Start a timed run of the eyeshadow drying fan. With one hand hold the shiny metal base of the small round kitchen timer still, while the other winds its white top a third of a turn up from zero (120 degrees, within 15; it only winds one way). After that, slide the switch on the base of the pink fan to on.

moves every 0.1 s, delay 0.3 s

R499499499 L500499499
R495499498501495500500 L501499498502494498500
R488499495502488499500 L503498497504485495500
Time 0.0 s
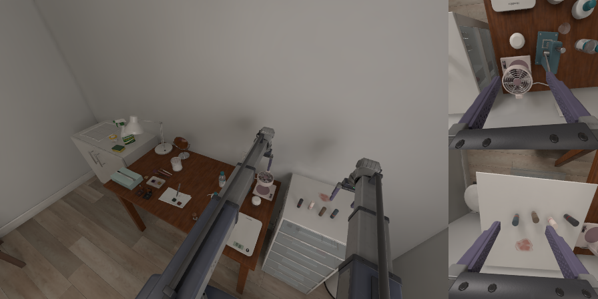C539 R650684368500600500411500545080e636621347 L561684431500600500411500545080e550621408

R480498491503481498500 L505497496506475491500
R474498489503476497500 L507496495506468487500
R471498488503472496500 L508494494506463484500
R468498487503469495500 L509492493505459482500
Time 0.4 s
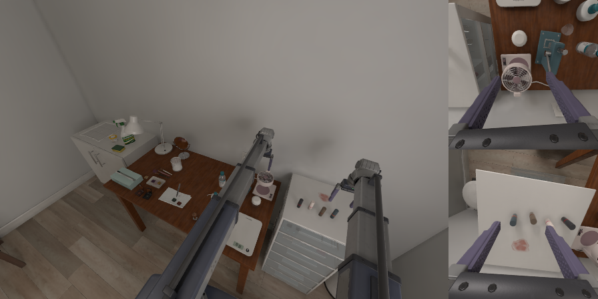C539 R647684367501600502407500537080e634621346 L562684430503600503406502535080e549621406

R465498486504466495500 L509489493504456479500
R463497485504464495500 L509486493502453476500
R461497485504462494500 L507482493500452473500
R459497485503461493500 L506479492498451470500
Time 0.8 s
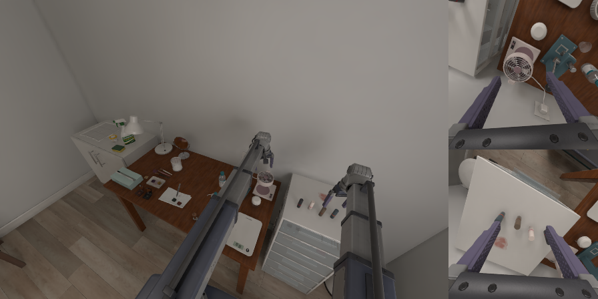C539 R637683363505600506400505501080e622621339 L565682428519597516403521488080e543621397

R458497485503460492500 L503476492496451467500
R458496486503460492500 L501474492493452465500
R457496486503460491500 L499471492491454463500
R458496487503461491500 L497470492490457462500
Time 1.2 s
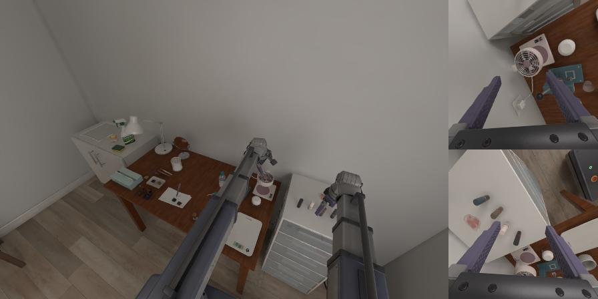C539 R622683358508599514412513454080e607621328 L568675426537587533440549437080e535621384

R458496487503462491500 L494469491490460462500
R459496488503462491500 L492469491489462462500
R461496489502465491500 L490470491489467463500
R463496490502467491500 L489471492489470465500
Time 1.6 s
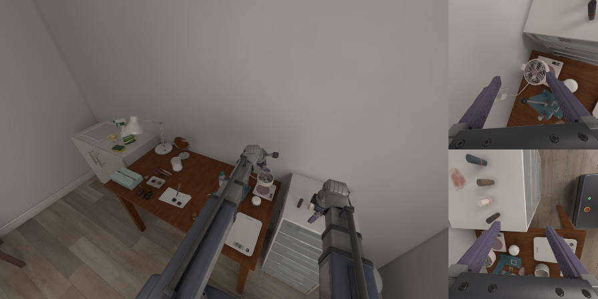C539 R606682353510597522448524418080e592621317 L568665423550571550511552415080e527621371

R467496491502471492500 L488474493490475468500
R471496492502474493500 L489476493491479471500
R480497494501482495500 L491483495494486479500
R489498497 L495490497497492489500
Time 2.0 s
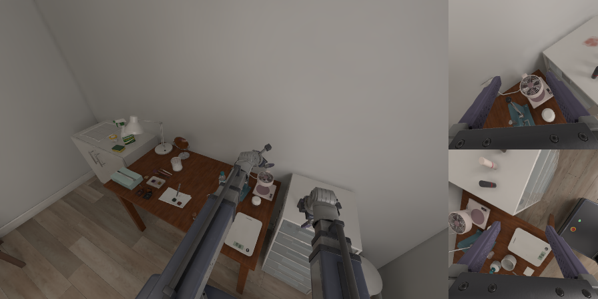C539 R592680349510595529492530405080e579621308 L564655420555554564564522426080e520621359

hold
L501499500
hold
hold
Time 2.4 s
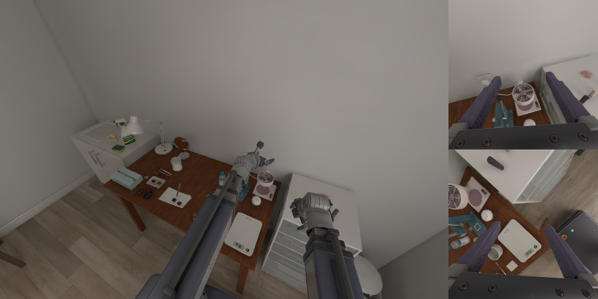C538 R585680347509594533513531406080e573621303 L561649418556545569578500438080e516621352

R500501500 L500501500
R500505500e500506499 L500505500e500506501
R500509500e500510499 L500510500e500510500
R500514499e500515499 L500514500e500515500
R500518499e500519499 L500517500e500519500
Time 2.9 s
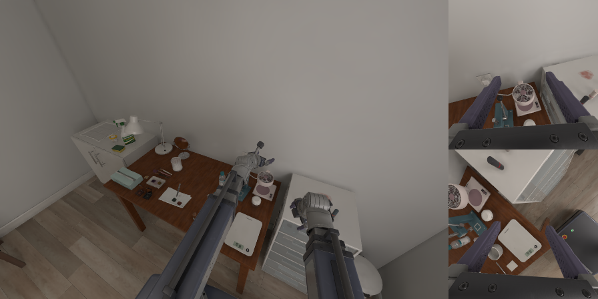C538 R585680347509594533513531406080e573621303 L561650418556546570578500438080e516621352

R500522500e500522499 L500522500e500522500
R500525500e501524501 L500526500e500524501
R500529500e501525502 L500529500e501525501
R500531500e501526503 L500531499e501526502
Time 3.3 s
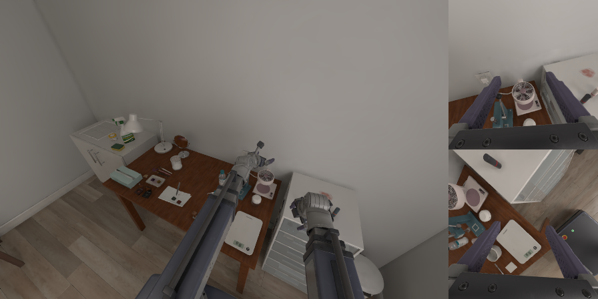C538 R585680347509594533513531406080e573621303 L561650418556546570578500438080e516621352

R500530500e501526502 L500530499e501526501
R500530500e501526501 L500529499e500526501
R500531499e501526500 L500528500e500526501
R500530500e501526500 L500528500e500526501
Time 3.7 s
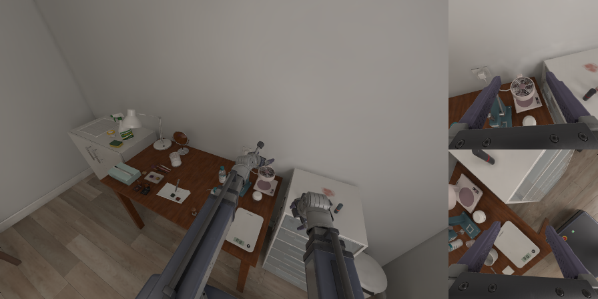C539 R585680347509594532513530406080e573621303 L561650418555547569578500438080e516621352

R500529500e500526500 L500527500e500526501
R500529500e500525499 L500527500e500525500
R500529499e500526499 L500527500e500526500
R500530500e501526500 L500527500e500526501
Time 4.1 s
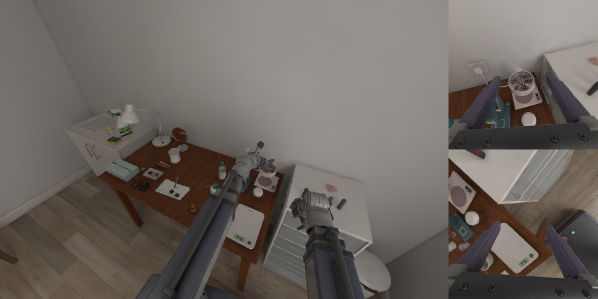C539 R585680347508595531513530405080e573621304 L561650418555547569578500438080e516621352

R500530500e501526500 L500528500e500526500
R500530500e501526500 L500528499e500526500
R500530499e500526500 L500528499e500526501
R500530499e501526500 L500528499e500526501
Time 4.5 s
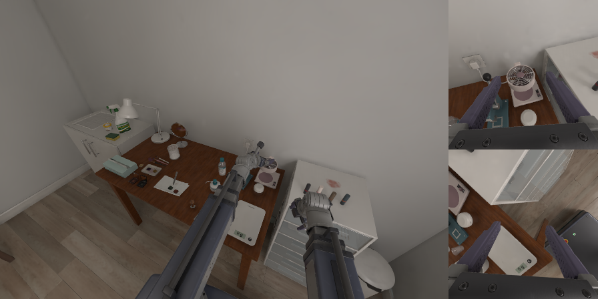C539 R585680347509595531513530406080e573621304 L561650418555547569578500438080e516621352

R500531500e501526500 L500528500e500526501
R500531500e501526501 L500528500e500526501
R500530500e501526500 L500528500e500526501
R500530500e500526500 L500528500e500526501
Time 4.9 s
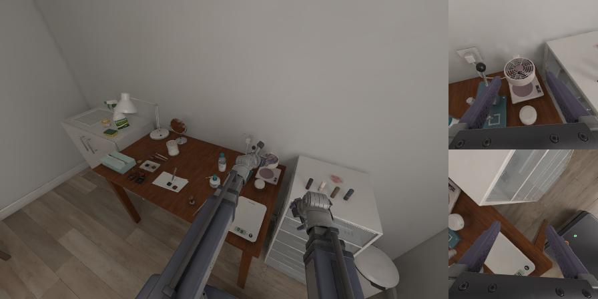C538 R585680347509595531513530405080e573621304 L561650418555547569578500438080e516621352

R500530500e500526500 L500528500e500526501
R500530500e500526499 L500527500e500526500
R500530500e500526500 L500527500e500526500
R500530500e500526500 L500528500e500526500
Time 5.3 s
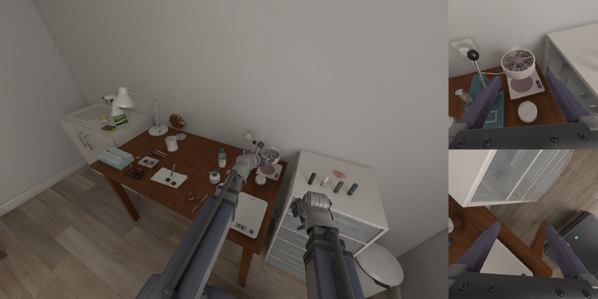C539 R585680347508595531513530405080e573621304 L561651418555547569578500438080e516621352

R500530500e500526500 L500528500e500526501
R500529500e500526499 L500527499e500526500
R500531499e501526500 L500528499e500526500
R500529499e500525499 L500527500e500525500
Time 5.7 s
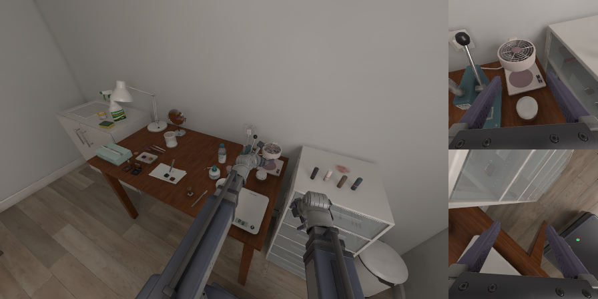C539 R585680347509595531513530405080e573621304 L561650418555547569578500438080e516621352

R500530500e500525500 L501527500e500525501
R500528500e500526499 L500526500e500526500
R500526500e500526498 L500524500e499526499
R500522500e499524496 L500520500e499524499
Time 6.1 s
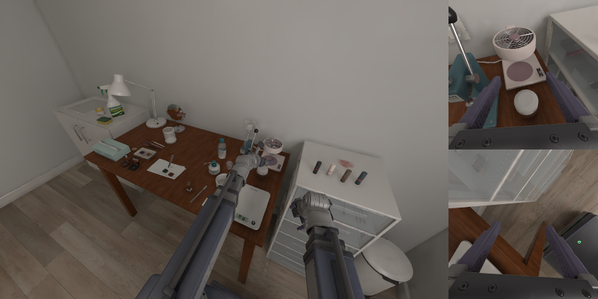C539 R585680347508595531513530405080e573621304 L561650418555547569578500438080e516621352

R500516500e500518497 L500515500e499518499
R500510500e500511498 L500509499e500511500
Re500506499 L500505499e500506500
R500501500 Le500502500
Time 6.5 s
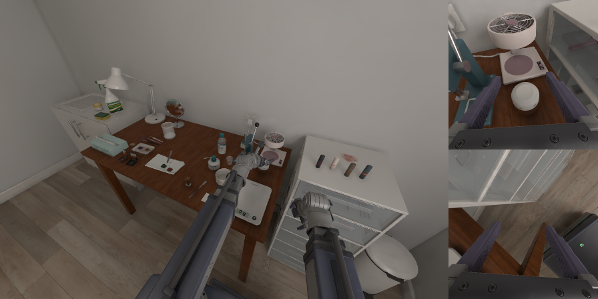C539 R585680347509594532513531406080e573621303 L561650418555546569578500438080e516621352

hold
L500499500
hold
hold
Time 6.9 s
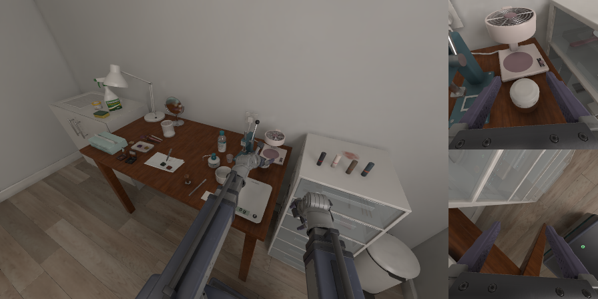C539 R585680347509594533513531406080e573621303 L561650418556546569578500438080e516621352

R500501500 L500501500
R500507500e500508499 L500508500e500508501
R500516500e500517499 L500516500e500517501
R500525500e501523501 L500525500e500523501
R500531499e501526502 L500531500e501526502
R500531500e501526502 L500531500e501526502
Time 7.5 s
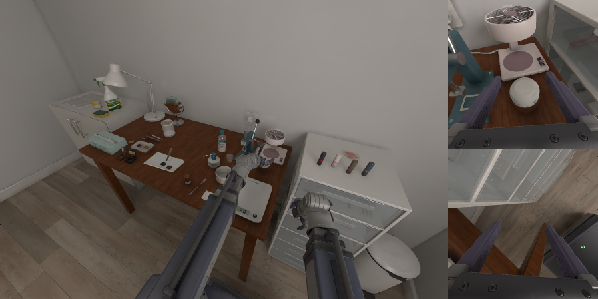C538 R585680347509594533513531406080e573620303 L561650418556546569578500438080e516620352

R500530500e501526501 L501529500e501526501
R500529500e500526500 L500527500e500526500
R500525499e500526496 L500522500e499526499
R500516499e499518496 L500514500e498518499
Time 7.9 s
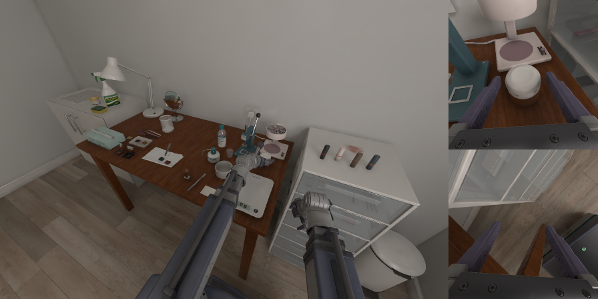C539 R585680347509595531513530406080e573620304 L561650418555547569578500438080e516620352

hold
hold
L500499499500500500472
hold
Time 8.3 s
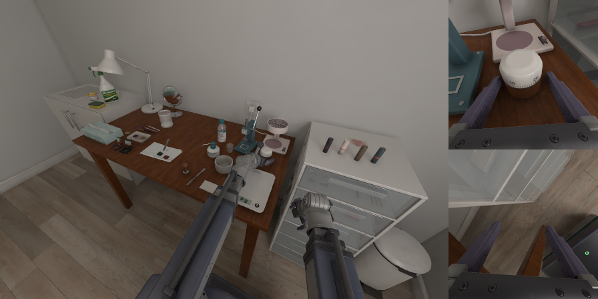C539 R585680347509594533513531406080e573621303 L561650418556546570578500438080e516621352

hold
L500499500
hold
hold
hold
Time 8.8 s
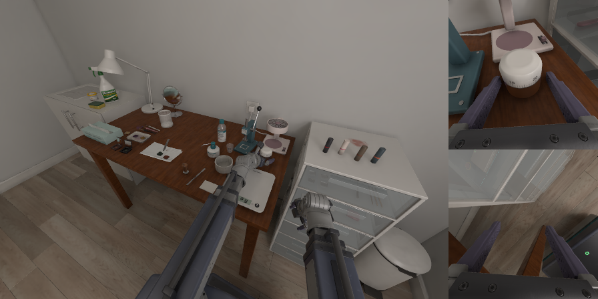C539 R585680347509594533513531406080e573621303 L561650418556546569578500438080e516621352

hold
hold
hold
L500499500
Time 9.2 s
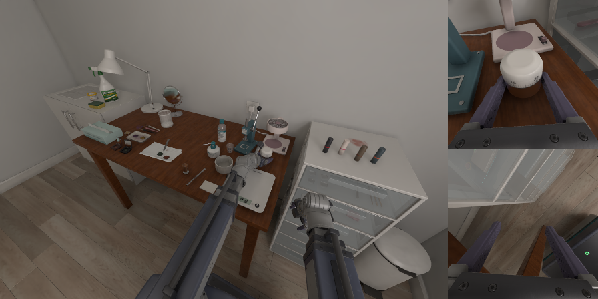C538 R585680347509594533513531406080e573621303 L561650418556546569578500438061e516621352

R500495500e500496500 L500495500e500496500
R500488500e500490500 L500488500e500490500
R500480500e500481500 L500479500e500481500
R500473500e500477498 L500472500e499477499
R500467500e499474495 L500467500e498474498
R500467500e499474495 L500467499e498474498
R500467500e500474496 L500468499e499474498
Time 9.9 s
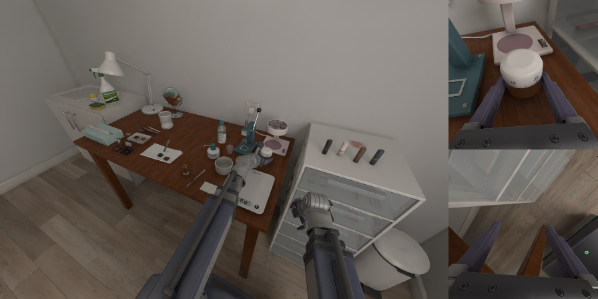C539 R585680347509594533513531406080e573621303 L561650418556546569578500438061e516621352

R500468500e500474498 L500469499e499474499
R500468500e500475498 L500470500e499475500
R500468499e500474498 L500470500e499474500
R500468500e500474499 L500471500e500474500
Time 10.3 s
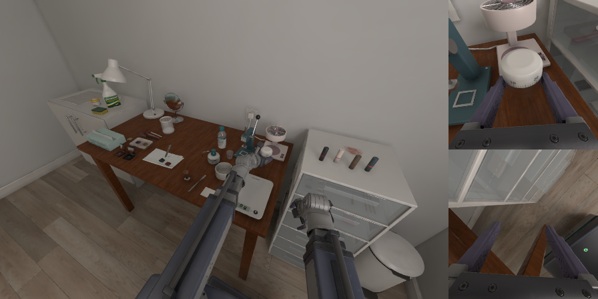C539 R585680347509594534513533406080e573621302 L561649418556544570578500438061e516621352

R500468500e500474498 L500470500e499474500
R500470500e500475500 L500472499e500475500
R500475499e501475502 L500477500e501475501
R500483499e501483502 L500485499e501483501
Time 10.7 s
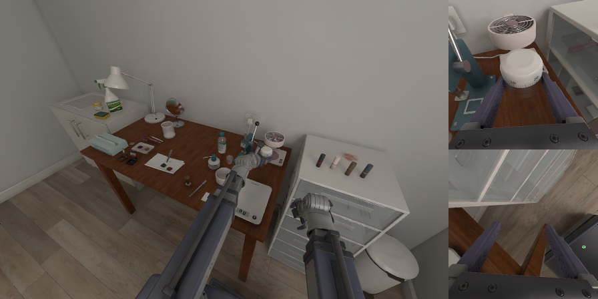C539 R585680347509594534513533406080e573621302 L561649418556544570578500438061e516621352

L500493500
hold
hold
R493498506504499504500 L499504494503506507500
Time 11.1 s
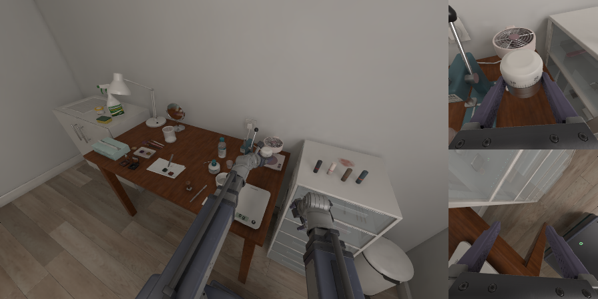C538 R585680347509594533513531406080e573621303 L561650418556546569578500438061e516621352

R485495512507498509500 L499510488505512514500
R477491519511498514500 L498515481507519521500
R473486524513498517500 L498518477508523524500
R470480529516499520500 L497519473510528527500
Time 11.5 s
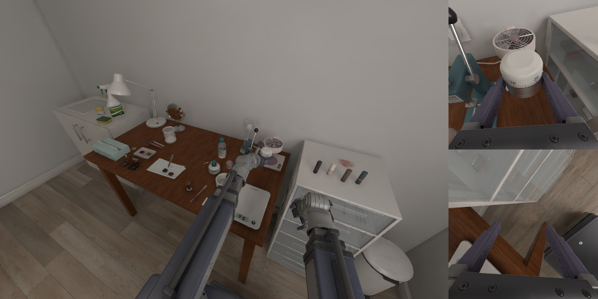C539 R584680348508594534513532406080e573621303 L561650418556546569577502436061e516621352

R470473533518500521500 L497520470511531527500
R472468535519501521500 L496518468512534526500
R476464534518502521500 L496517468512535524500
R481464532516503519500 L496515468513535521500
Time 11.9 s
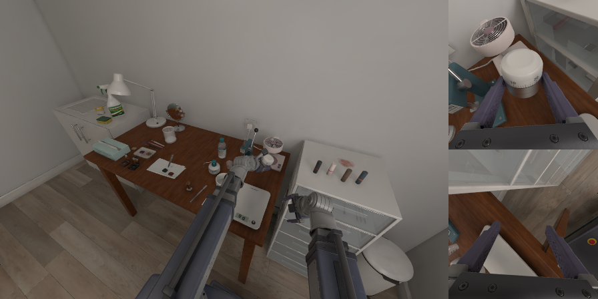C539 R575675356488587548507549413080e575621302 L560656410559557558552529420061e514621350

R486466530514504517500 L496513470512533518500
R489473526511503513500 L496510473510530515500
R490481523507503510500 L496508478508525511500
R491494519501502504500 L498504486505516507500
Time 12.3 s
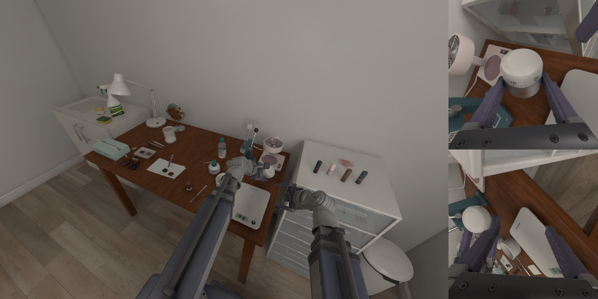C539 R565663369469568567489567427080e577621304 L559663398561567542501552415061e511621349

R492505517497501500500 L499501493
R493511514494500497500
R494511512494500497500
R496509509495500498500
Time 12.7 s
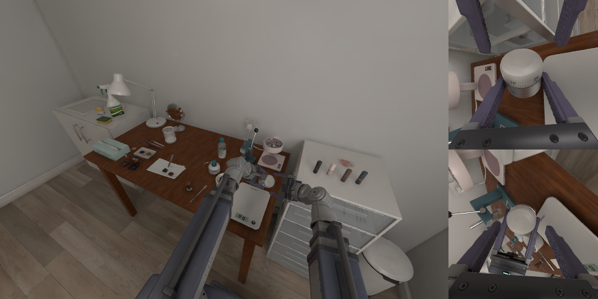C539 R562656378464557574477571434080e577621308 L557667389562573529465558427061e510621348

R497506506497500498472
hold
hold
hold
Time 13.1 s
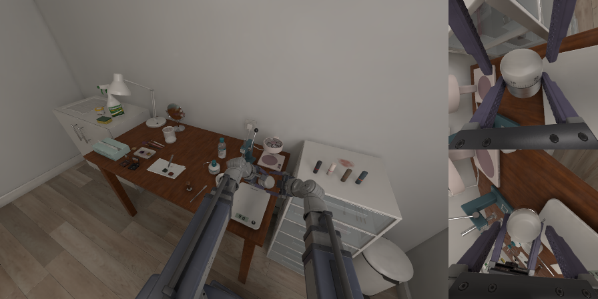C539 R559660383466563570479567429080e575621315 L557667389562573529464558427061e510621348

hold
R500499500
hold
hold
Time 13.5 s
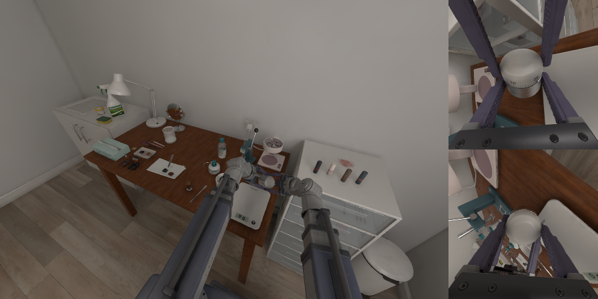C539 R559661384466564569480566428062e574621316 L557667389562573529464559427061e510621348

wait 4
R500499500496507509500
R500499500492515517500
R500498500488524526500
R500498500486528530500
R500498500484532535500
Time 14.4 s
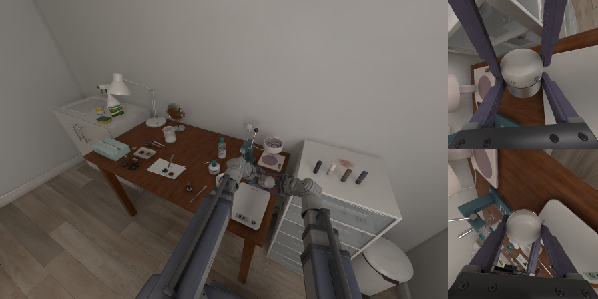C539 R559661384466565569477565428061e574621317 L557667389562573529464558427061e510621348

R500498500482534537500
R500498500481536539500
R500498500481537540500
R500498500481538541500
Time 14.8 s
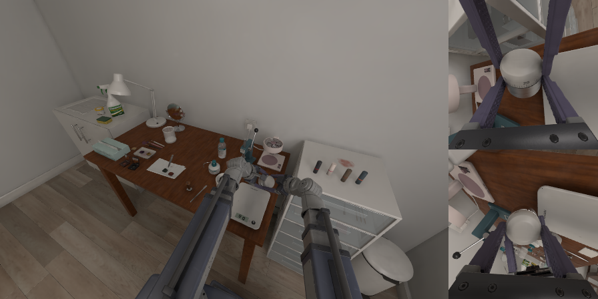C539 R559661384466565568434536434061e574621317 L557667389562573529464558427061e510621348

R500498500481537540500
R500498500482535537500
R500498500484532534500
R500498500486528530500
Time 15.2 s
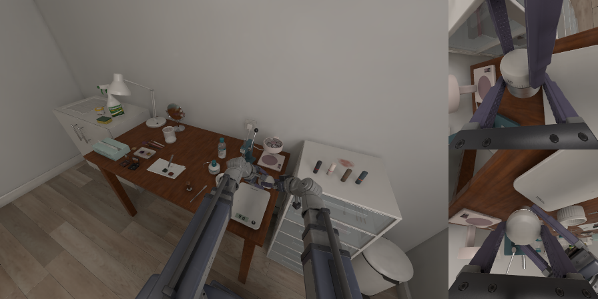C539 R559661384466565568406482470061e574621317 L557667389562573529464559427061e510621348

R500498500488523525500
R500498500493514516500
hold
hold
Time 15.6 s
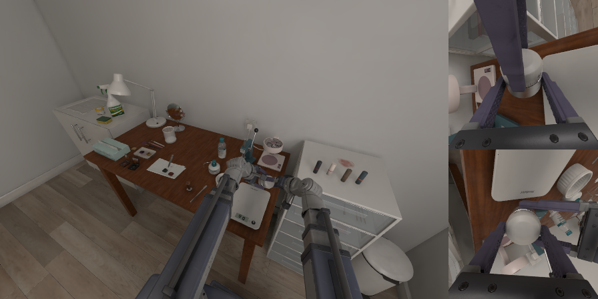C539 R559661384466564569421441517061e574621317 L557667389562573528464559427061e509621348

hold
R500498500501501500515
hold
hold
R500499500500500501500
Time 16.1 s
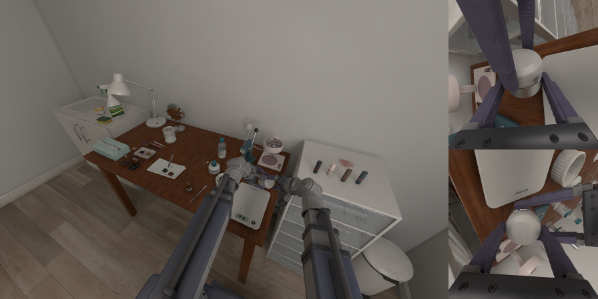C539 R559661384466565568432433530061e575621317 L557667389562573529464558427061e510621348

R500499499 L500499500
hold
R501497497501500500500
R502494495503500501500
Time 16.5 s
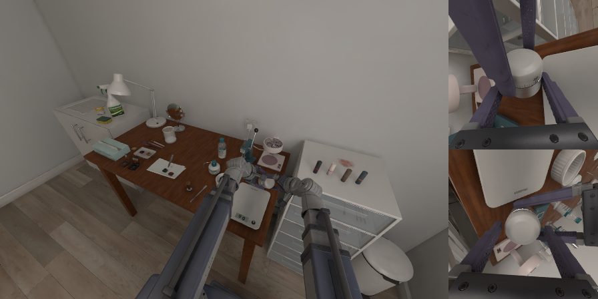C539 R559661384466564569433432530076e574621317 L557667389562573529464558427061e510621348

R505489490506500503500
R508484485508500504500
R510490477506498500500 L501497504499496498500
R512505470501495491500 L502495511496487495500
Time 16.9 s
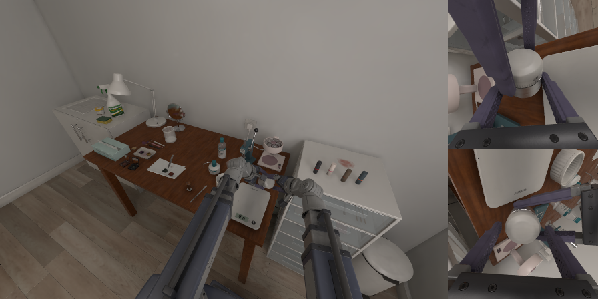C539 R559661383466563570433432529076e575621315 L557667389562573529464558427061e510621348

R516525463493491480500 L503492519493478490500
R522540456486488471500 L504489525490472487500
R531547451480487465500 L504486530489468483500
R539545449476488462500 L504483532488466480500
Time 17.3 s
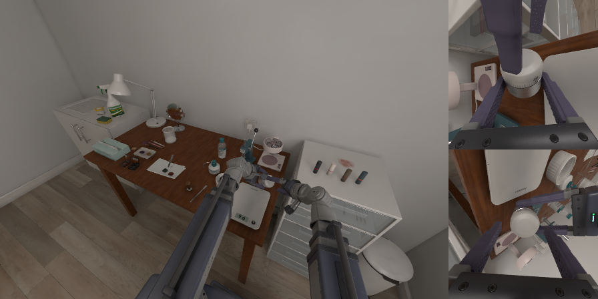C539 R563658376464559573432430523076e578621306 L558666391562572531470558424061e510621348

R543536453476490464500 L504481532488465477500
R541524462479493470500 L504479531488466474500
R531512474485496478500 L504478530489468473500
R517505487 L503478527489470473500
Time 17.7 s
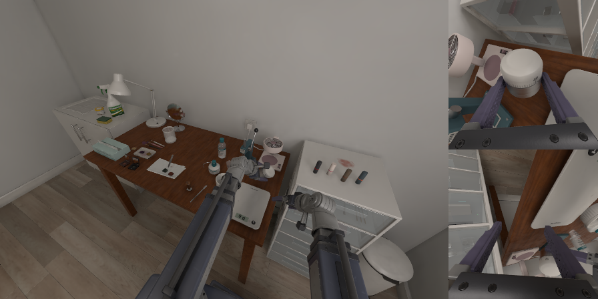C539 R573673358484584552407469521076e576621302 L559662401560566545513548413061e512621350

L502479523491475474500
R501500499499500499500 L501481519493479477500
L501485514495485483500
L501492507497492491500
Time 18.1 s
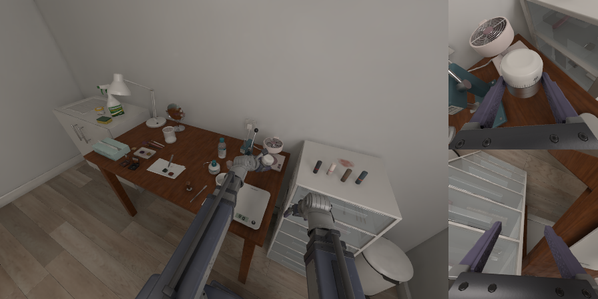C539 R585680347508594534402502518076e573621302 L561655413558554561560522423061e514621351

hold
L500498499500500499500
hold
hold
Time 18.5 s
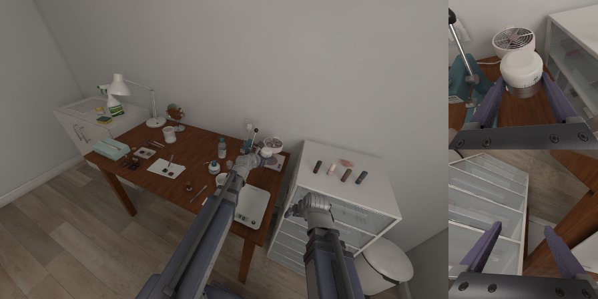C539 R585680347509594533402503517076e573621302 L561650418556546569578500437061e516621352

hold
R500503500e500504499 L500503500e500504500
R500509500e500510499 L500509500e500510500
R500518500e500518500 L500518500e500518500
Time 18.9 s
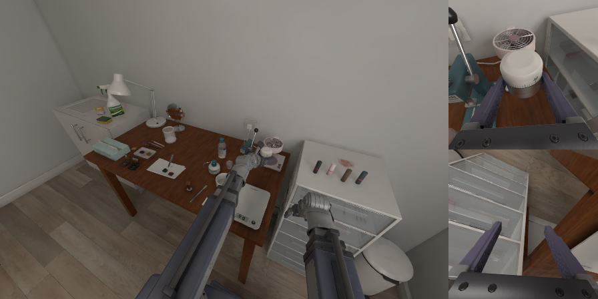C539 R585680347509594533402503518076e573621303 L561649418556545569578500437061e516621352

R500525500e500523501 L500525500e500523500
R500531500e501526503 L500531500e501526501
R500531500e501526503 L500530500e501526501
R500531500e501526502 L500529499e501526500
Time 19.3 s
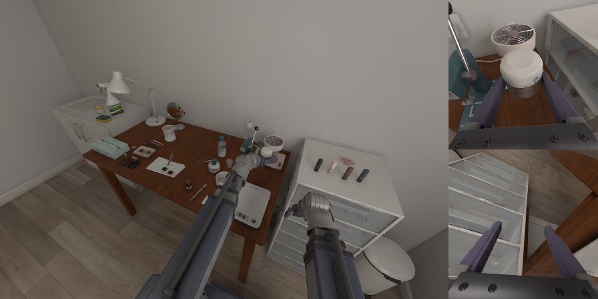C539 R585680347509594533402503518076e573620303 L561650418556546569578500437061e516620352

R500530500e500526501 L500528499e500526500
R500530499e500526500 L500528499e500526500
R500530499e500526500 L500527500e500526500
R500530500e500526500 L500527500e500526500
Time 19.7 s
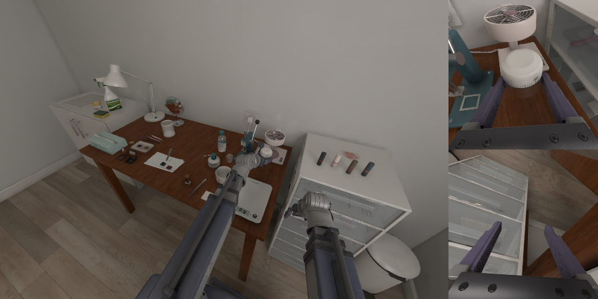C539 R585680347509595531402503517076e573620303 L561650418555547569578500437061e516620352

R500530500e500526500 L500527500e500526500
R500528500e500526499 L500526499e500526499
R500524499e499526496 L500521499e499526498
R500516500e499518496 L500514499e499518498
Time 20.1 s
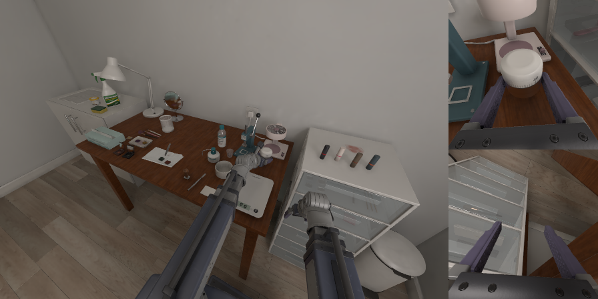C539 R585680347509595532402503517076e573620303 L561650418555547569578500437061e516620352

hold
hold
hold
L499500500500500500519
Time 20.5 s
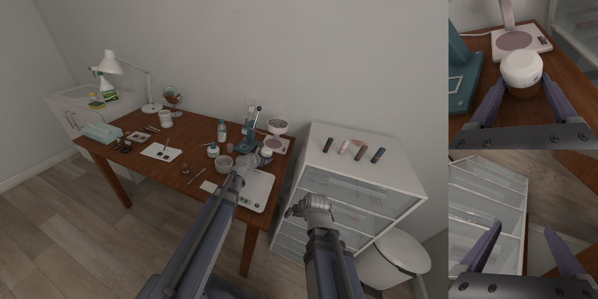C539 R585680347509594533402503518076e573621303 L561649418556545570578500437061e516621352

hold
hold
L500499500
hold
hold
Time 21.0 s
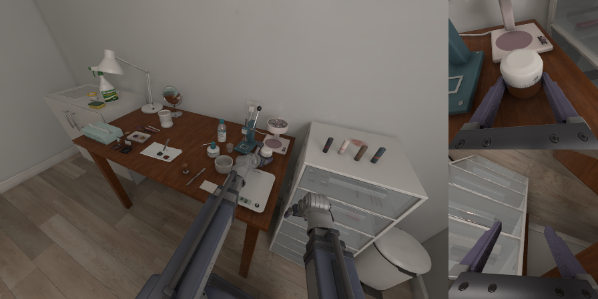C538 R585680347509594533402503518076e573621303 L561650418556546569578500437066e516621352

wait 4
R500496500e500497499 L500496500e500497500
R500489500e500490499 L500489500e500490500
R500479500e500482499 L500480500e500482500
R500471499e499475497 L500472500e500475499
R500466499e499473495 L500466500e499473498
